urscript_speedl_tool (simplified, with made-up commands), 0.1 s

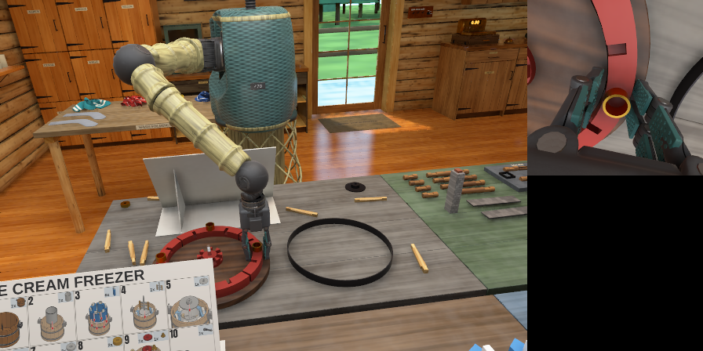R -51 648 875, 0 100 -1, 99 0 10, 41. Base. Camera 696, -2 43 90, 100 5 0

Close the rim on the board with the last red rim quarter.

speedl(in_tool([-0.001, -0.004, -0.020, 0.00, 0.00, 0.00]), a=5)
rq_move(155)
set_base([0.000, 0.000, 0.00])
